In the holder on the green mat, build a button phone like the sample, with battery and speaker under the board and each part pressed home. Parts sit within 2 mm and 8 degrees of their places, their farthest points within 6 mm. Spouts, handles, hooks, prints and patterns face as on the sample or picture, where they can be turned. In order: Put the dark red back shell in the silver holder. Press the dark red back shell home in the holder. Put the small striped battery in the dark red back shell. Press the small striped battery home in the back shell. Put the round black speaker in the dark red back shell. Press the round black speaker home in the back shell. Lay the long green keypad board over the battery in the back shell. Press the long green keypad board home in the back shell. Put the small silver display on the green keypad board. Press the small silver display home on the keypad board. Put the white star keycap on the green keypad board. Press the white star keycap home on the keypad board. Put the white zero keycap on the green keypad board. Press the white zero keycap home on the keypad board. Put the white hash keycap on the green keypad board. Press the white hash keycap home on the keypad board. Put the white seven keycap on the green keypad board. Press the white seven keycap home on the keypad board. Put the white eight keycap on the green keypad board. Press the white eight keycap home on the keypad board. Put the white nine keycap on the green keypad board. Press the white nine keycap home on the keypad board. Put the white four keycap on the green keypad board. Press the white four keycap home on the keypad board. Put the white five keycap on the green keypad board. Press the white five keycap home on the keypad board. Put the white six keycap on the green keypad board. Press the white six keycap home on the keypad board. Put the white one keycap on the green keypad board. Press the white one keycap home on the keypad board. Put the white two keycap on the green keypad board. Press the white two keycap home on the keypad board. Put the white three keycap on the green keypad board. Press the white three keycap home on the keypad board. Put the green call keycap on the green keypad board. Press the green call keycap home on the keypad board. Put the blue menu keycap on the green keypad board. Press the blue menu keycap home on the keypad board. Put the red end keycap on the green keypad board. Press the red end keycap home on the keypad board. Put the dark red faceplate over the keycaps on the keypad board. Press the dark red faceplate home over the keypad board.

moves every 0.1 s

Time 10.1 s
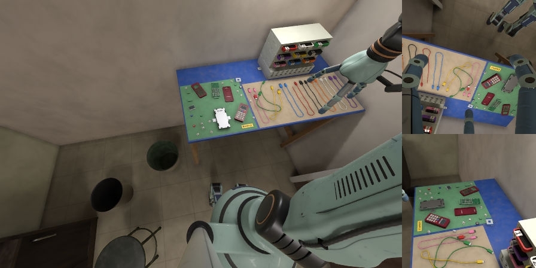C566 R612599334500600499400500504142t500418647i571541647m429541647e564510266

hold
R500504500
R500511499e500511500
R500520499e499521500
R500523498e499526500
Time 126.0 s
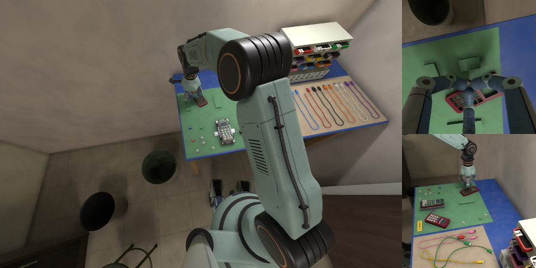C566 R486652372497600500543502590007t500488633i511506633m491505633e523545305

R534496461497455503500
R533496461497455503500
R532496461497455502500
R533496460496455502500
R533496461495455501500
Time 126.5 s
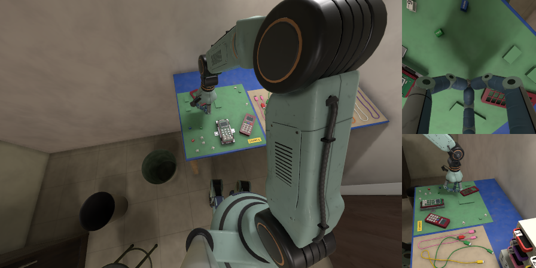C566 R504650350495599491460506592007t500488632i511506633m491505633e533530295

R532496462495455500500
R532496462495455499500
R533496460495455499500
R532496461495456498500
R531496462495456498500
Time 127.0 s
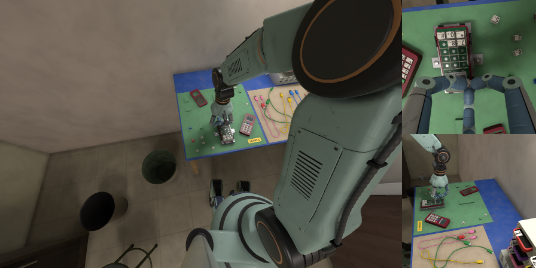C566 R522647328506598483406511531007t500488632i511506633m491505633e539521285

R526497467496462498500
R522499473497469497500
R515502482498478497500
R508504491499488499500
R503503497
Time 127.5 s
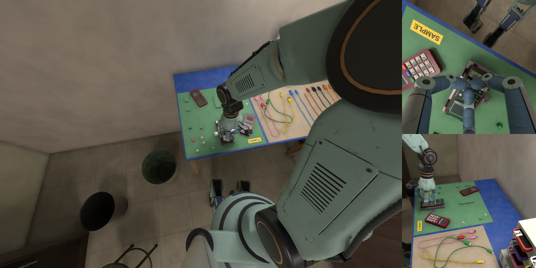C566 R533647316517597485403514481007t500488632i511506633m491505633e542516278

R501501499500499499500
hold
hold
R499503500
R499506501
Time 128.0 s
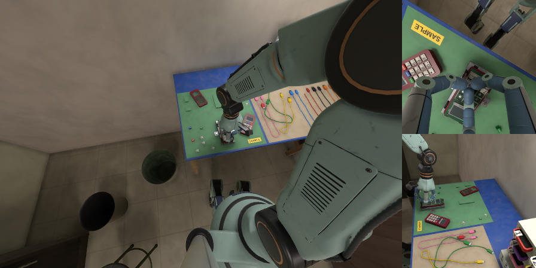C566 R533648316518597485403515480007t500488632i511506633m491505633e541516278

R498505502
R497502502500500501500
R498500500502500503500
R500500500504500504500
R501500500503500503500
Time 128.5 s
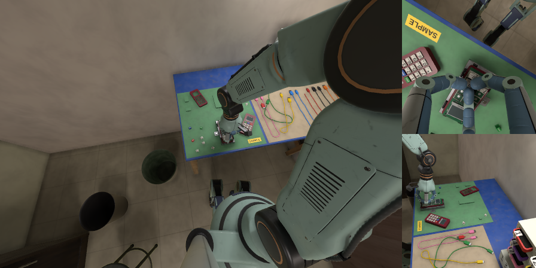C566 R532649316515598488403512480007t500488633i511505633m491505633e542516278

R500500500
hold
Rt500504498i493498496m506497496
Rt500502499i496499498m503498498
Rt500501499i498500499m501499499
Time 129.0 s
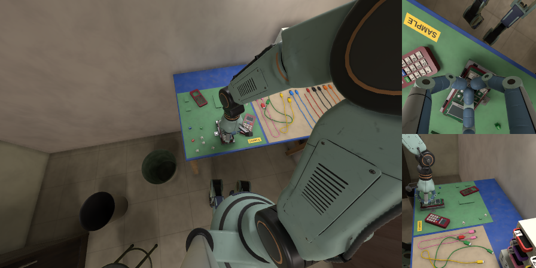C566 R532649316514598489403511480007t500488633i511505633m491505633e542516277

Rt500499500i501501500m499501500
Rt500497500i503502500m497502500
Rt500495500i505502500m496503500
Ri504502500
Rt500498500i502501500m496502500
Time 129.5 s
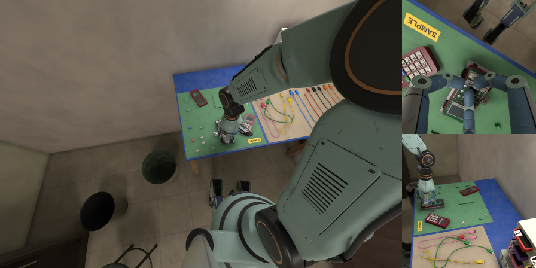C566 R532649316514598489403511480016t500483633i515508632m487507633e542516277

hold
R500499500500500501500
R500497499503500504500
R499496498506500507500
R496497496508500508500i500501500
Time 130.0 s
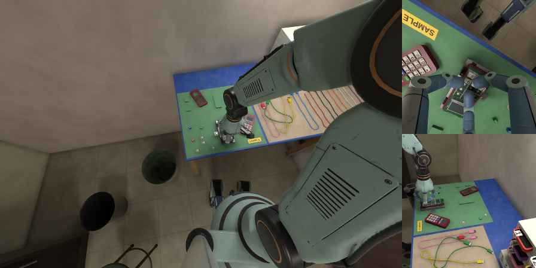C566 R532648316507600494402505480018t500483633i515508632m485508633e544514274

R493499495507500508500
R494502497504500505500m501500500
R497505499502500502500
R499508500
R500510500
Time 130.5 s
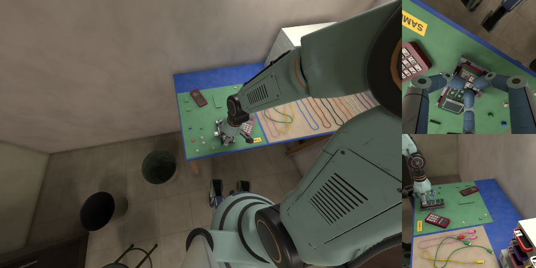C566 R529650315500600501402500481017t500484631i514508631m486508633e545513272

hold
R499507500499500500500i501501503
Rt500498504i502501504
hold
Rt500497505i502501505
Rt500497505i503501505
Rt500497505i503502505
Rt500497505i504502505
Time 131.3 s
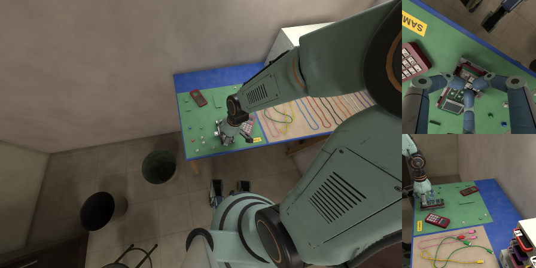C566 R529650315500600500402500481016t500484631i513508631m486508633e544513273

Rt500496506
Ri504503506
hold
Rt500495506i505503506
hold
Rt500494506
Ri506504506
hold
Rt500493506i507504506
Ri507505506
hold
Rt500493507i508505507
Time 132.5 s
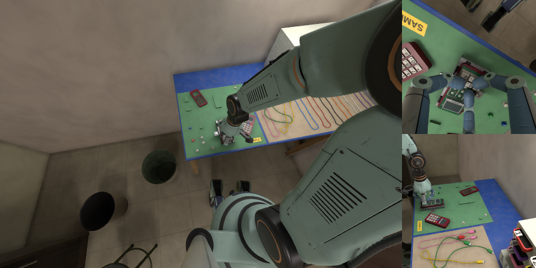C566 R529650315501600500402501481016t500484632i513507632m486508633e545513272

Rt500492507
Ri508506507
hold
Ri509506507
Rt500491507
Ri509507507
hold
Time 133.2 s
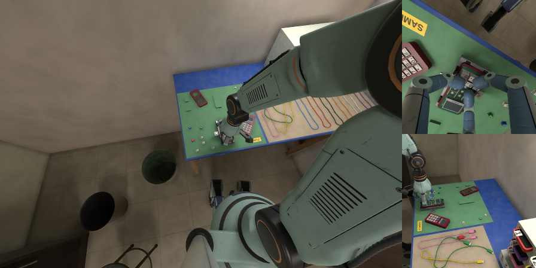C566 R529650315501600500402501481016t500484632i514508632m486508633e545513272

Rt500491507i509507507
hold
Rt500490507i509507507
hold
Ri510508507
hold
hold
hold
hold
Ri509508507
hold
hold
hold
hold
hold
Ri509509508
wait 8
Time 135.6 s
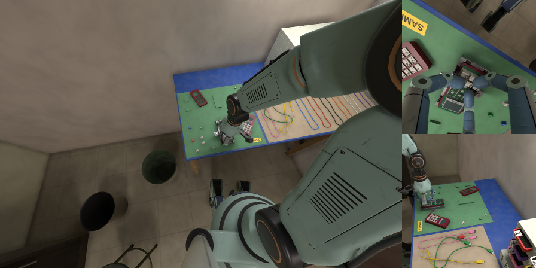C566 R529650315500600500402500481017t500483632i515508632m486508633e545513272

hold
Ri509510508
Rt500490506
R500507499t500487506i512512508m497502500
R500501499t500486506i513512508
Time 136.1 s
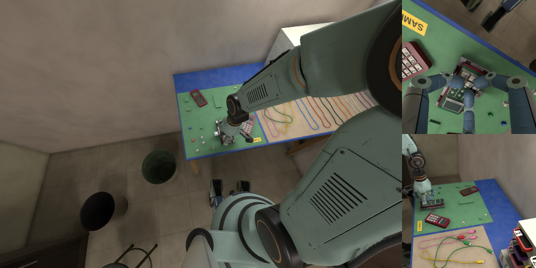C566 R529649315500600500402500481018t500483632i515509632m486508633e545513272

R500494499500501500500
R497491498500505500500i511507505
R490491495500512500500t500504498i505503501
R478496491500525500500t500509495i494494495
R468502486500537500500t500509496i491491494
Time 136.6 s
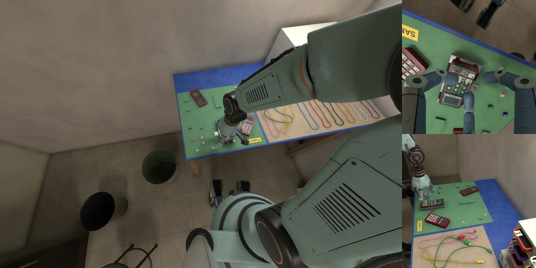C566 R524646312501600500400501502035t500475635i526518638m483510633e544511268

R462506484500544500500t500505497i492492495
R459508483500547501500
R458509482500549501500
R460508482500547501500
R465508484500542501500i499500499
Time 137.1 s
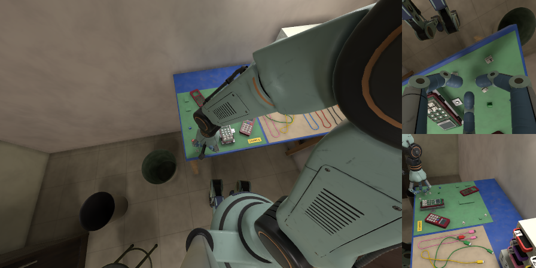C566 R505649304501600500430501571024t500480633i518510633m483510633e535513270

R471508488500534501500
R481508492500523501500
R490508496500513501500
R496505498
hold
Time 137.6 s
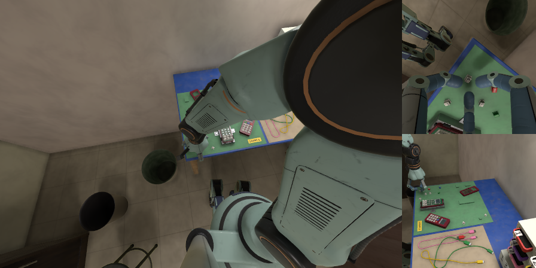C566 R494653299500600500469500595024t500480632i517510632m483510633e529515272

hold
hold
R500494500
R500486500
R500475500
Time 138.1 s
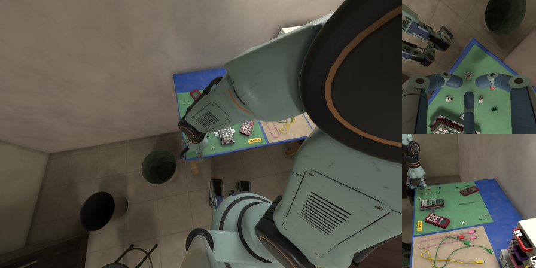C566 R494649299500600500469500595024t500480632i517510632m483510633e531514270

R500466500
R500464500
R500469499499500500500
R500478499
R500487499
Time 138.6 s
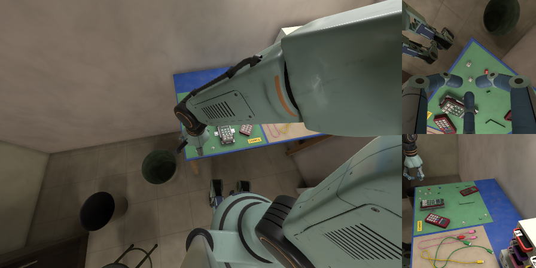C566 R494634299500600500469500595024t500480632i517510632m483510633e540508260

R500494500
hold
hold
hold
R500506500500501500500
R500514500
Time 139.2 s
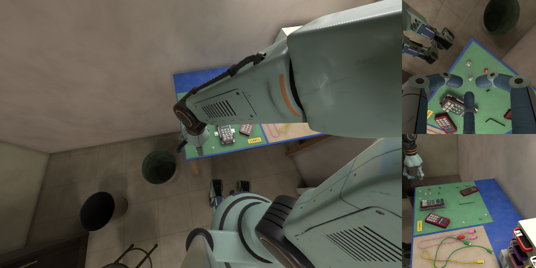C566 R494634299500600500470500595024t500480632i517510632m483510633e540508260

R500525501500501500500
R500534501500502500500
R500535501
R500531500500501500500
R500522500500501500500
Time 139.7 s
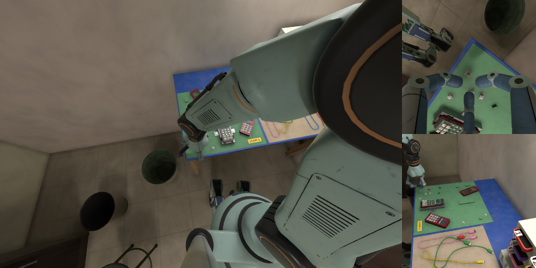C566 R494650299500600499472501596024t500480632i517510632m483510633e531514270

R500514500501501500500
R500506500
hold
hold
hold
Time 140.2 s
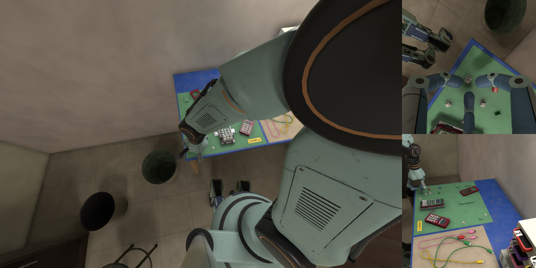C566 R494653299500600500473500596024t500480632i517510632m483510633e529515272

R500505500500499500500t500505500i496497500m505497500
R500509500500498500500
R500508500t500504500i496497500
R500504500t500504500i496498500m505497499
Rt500504500i496498500m505497500
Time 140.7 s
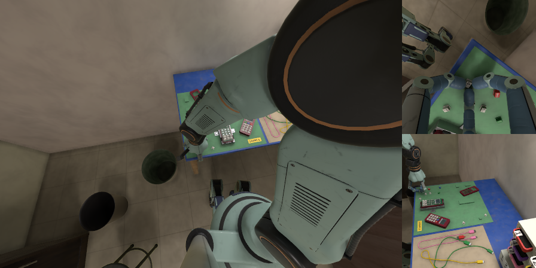C566 R494656299500600500471500596011t500486633i512507633m489507633e527517274

Rt500504500i496498500
Rt500504500i496498500m504497500
Rt500500499i499499499m501499499
R500501500t500501498i497498497m503498497
hold
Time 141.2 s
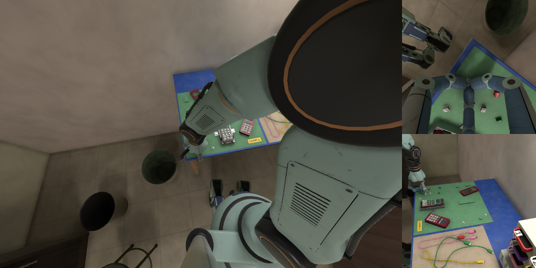C566 R494656299500600500471500596007t500488632i510506633m491505633e527517274

Rt500502499m503499498
hold
R502497501499500500500t500504498i495497497m505498497
R505491503499500501500i494496496m506497496
R516486510497502502500t500505497i493496495
R532483519494503502500
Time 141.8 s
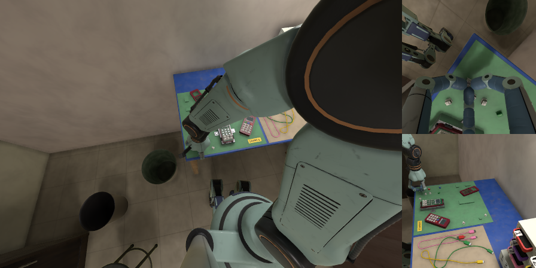C566 R496654300499600499471501596007t500488633i510506633m491505633e531515273

R544483526492503503500
R549483530491504504500
R548486530491504504500
R542493525492504503500
R531501518494503502500
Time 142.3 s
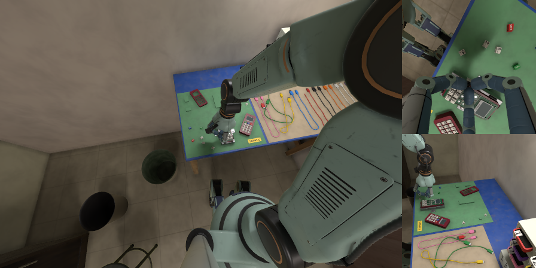C566 R521645315491598482479516596007t500488633i510506633m491505633e544515276

R516508510
R505509503499500500500
hold
R500501500
hold
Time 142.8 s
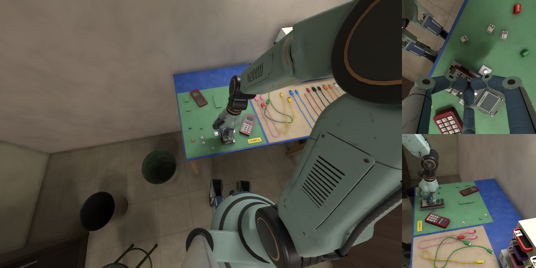C566 R525648317490597479480518596007t500488633i510506633m491505633e545517280

hold
R500503500
R501505501
R502504502
R502502503
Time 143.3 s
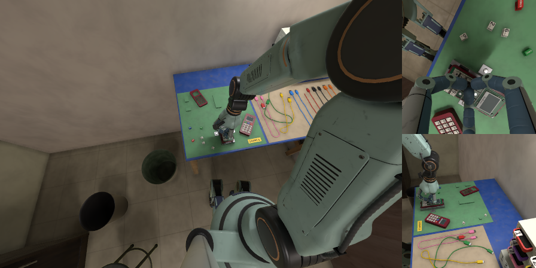C566 R526650318490597479479518596007t500488633i510506633m491505633e545518281

R501500502503501498500
R500500501505501497500
R500500500504500498500
hold
hold
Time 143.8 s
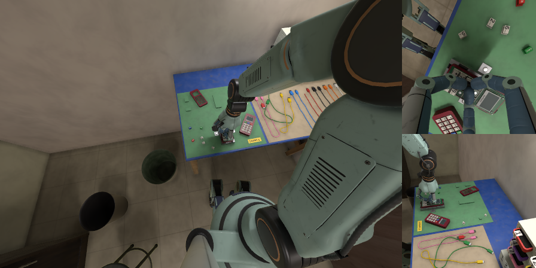C566 R526649318492598484481514597007t500488633i511506633m491505633e544517280

Rt500504497i495496496m504498497
Rt500501499i498499499m501499499
Rt500499500i501501500m499501500
Rt500497500i503502500m497502500
Rt500495500i505503500m495503500
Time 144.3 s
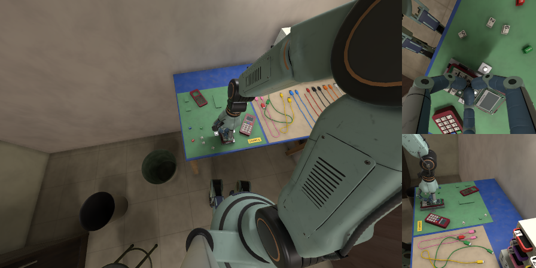C566 R526650318492598484481514597011t500486633i512507633m490506632e544517280

Rt500496500i503502500m495503500
Rt500498500
hold
R500499500501500499500
R499497500504500498500
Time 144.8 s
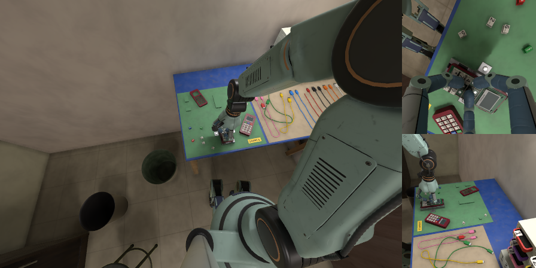C566 R526649318493599485481513597018t500483633i514508633m486508632e544516279

R498496501508500496500
R496497503510500495500
R493499506510500495500
R495502505506500497500
R499505503
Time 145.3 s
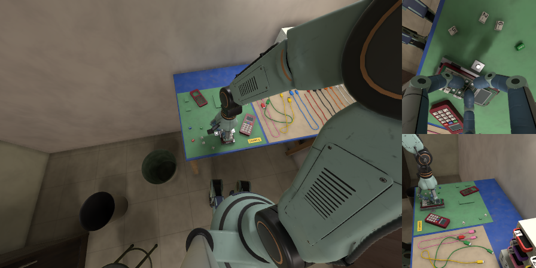C566 R524649321500600499481501598018t500483633i514508633m486508632e543514275

R501508501
R501509500
R500508500
Rt500498504
Rt500498505
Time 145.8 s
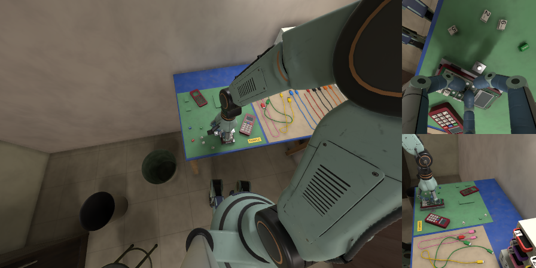C566 R524650321500600499481501598016t500485629i514508633m486508632e542515277

Rt500497506
Rt500497507
Rt500496507
Rt500496507
Rt500495508
hold
R500503502t500491508i503502500m497502500
R500496502t500489508
